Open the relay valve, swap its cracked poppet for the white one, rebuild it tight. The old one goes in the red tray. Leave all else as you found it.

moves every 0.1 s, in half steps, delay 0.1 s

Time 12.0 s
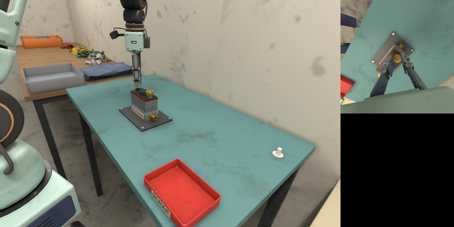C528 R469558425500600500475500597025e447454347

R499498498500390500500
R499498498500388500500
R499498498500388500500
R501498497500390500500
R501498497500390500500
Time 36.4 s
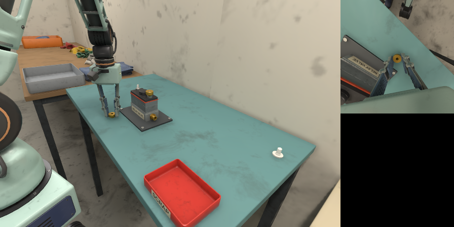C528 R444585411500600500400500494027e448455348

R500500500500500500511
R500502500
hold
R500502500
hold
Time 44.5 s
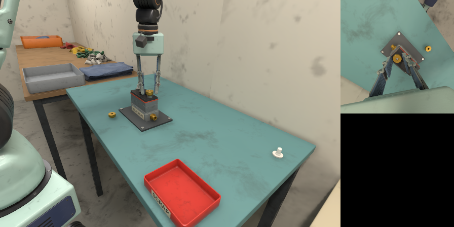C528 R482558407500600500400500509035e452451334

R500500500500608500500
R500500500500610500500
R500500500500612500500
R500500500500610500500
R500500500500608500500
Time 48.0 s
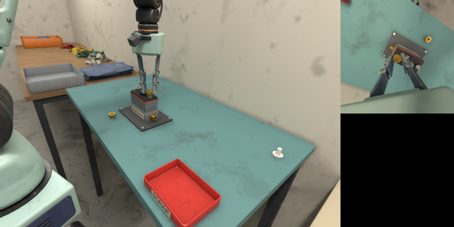C528 R482558407500600500400500495026e453451334

R499500498500392500500
R499500498499388498500
R499500498499388498500
R499500498500390500500e524506490
R499500498500392500500
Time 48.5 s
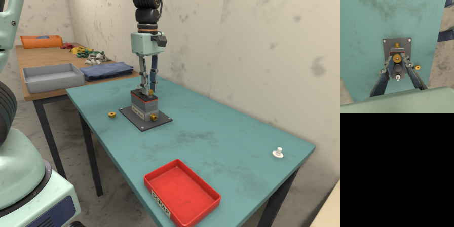C528 R482558407501600500454500411026e458452331

R499500498500390500500
R499500498500390500500
R499500498498390501500
R500500500498388501500
R502500499500396500500
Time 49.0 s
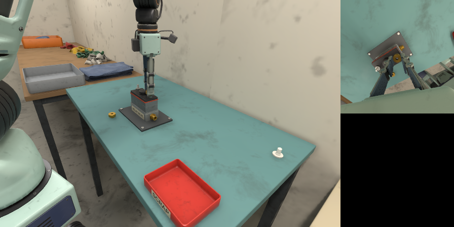C528 R482558407501600499554499416025e464454329

R500500500500438500500
R500500500500478500500
hold
hold
R500500500500510500510
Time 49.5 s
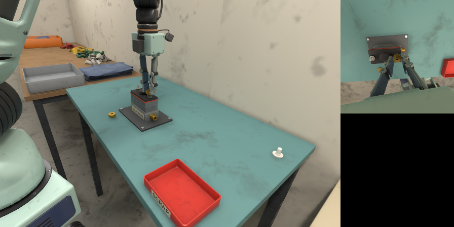C528 R482557407501600500575499434026e466455328

R500500500500524500500
R500500500500558500500
R500500500500592500500
R500498500500606500500
R501500502500608500500
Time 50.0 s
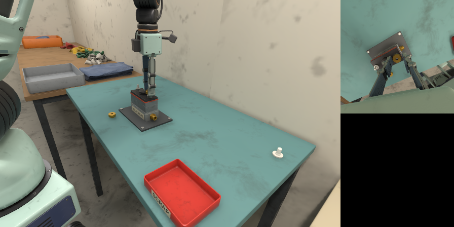C528 R482558407501600499522499403035e461453330

R501500502500610500500e483494507
R500500500500610500500
R500500500500610500500
R498500501500608500500
R500500500500608500500
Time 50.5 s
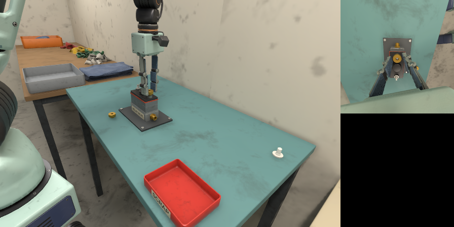C528 R482558407500600500427500432035e456452332

R502500499500610500500
R500500500500610500500
R500500500500610500500
R500500500500610500500
R500500500500610500500
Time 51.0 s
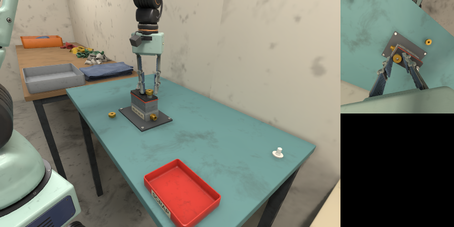C528 R482558407500600500408500539035e451451335

R500500500500610500500
R500500500500610500500
R500500500500608500500
R500500500500608500500e495500503
R500500500500610500500
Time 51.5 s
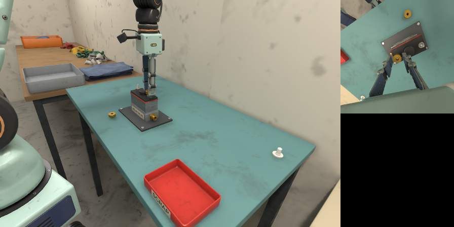C528 R482558407500600500487500599035e448450336

R500500500500610500500
R500498500500610500500
R500500500500610500500
R500500500500608500500
R500500500500610500500
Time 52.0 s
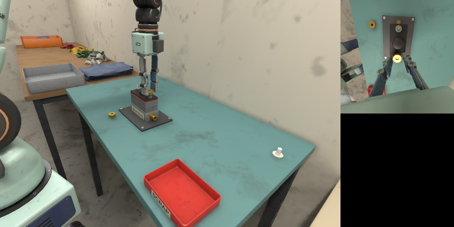C528 R482558407500600500572500569035e445450338

R500500500500610500500
R500500500500602500500
R500500500500564500500
R500500500500522500500
hold
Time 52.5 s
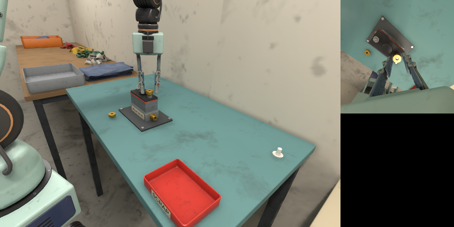C528 R482557407500600500600500506036e443450339

hold
R500500500500492500486
R500500500500478500500
R500500500500442500500
R500500500500408500500
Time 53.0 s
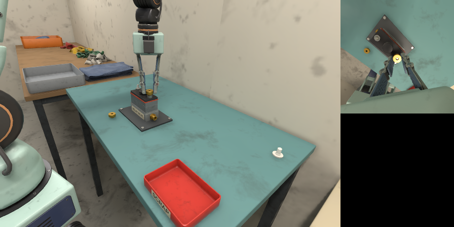C528 R482557407500600500596500527026e444450339

R500500500500392500500
R500500500500390500495
R500500500500388500500e517500489
R500500500500390500500
R500500500500390500500
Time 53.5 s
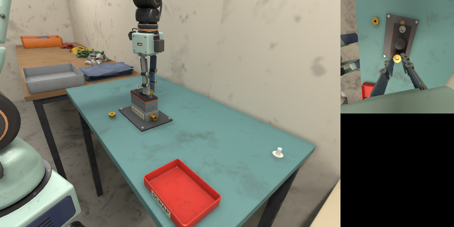C528 R482557407500600500526500597025e447450337

R500500500500390500500
R500500500500392500500
R500500500500390500500
R500500500500388500500
R500500500500390500500
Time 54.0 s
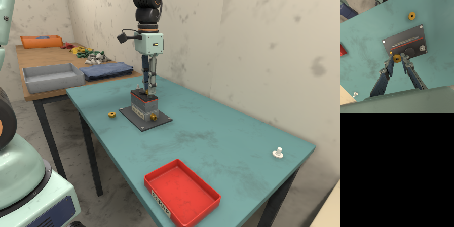C528 R482557407500600500429500571025e450451335

R500500500500390500500
R500500500500390500500
R500500500500392500500
R500500500500390500500
R500500500500390500500
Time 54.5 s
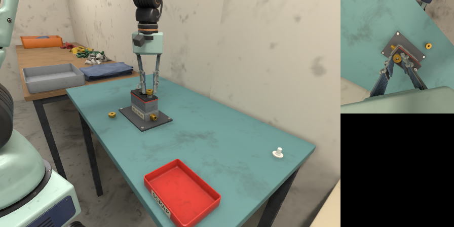C528 R482557407500600500407500464025e453451334

R500500500500390500500e522504490
R500500500500390500500
R500500500500390500500
R500500500500390500500
R500500500500390500500
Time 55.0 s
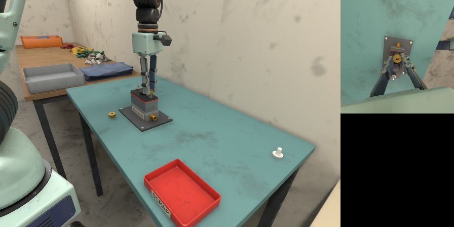C528 R482557407500600500483500401025e459452331

R500500500500390500500
R500500500500390500500
R500500500500390500500e531512486
R500500500500398500500
R500500500500436500500
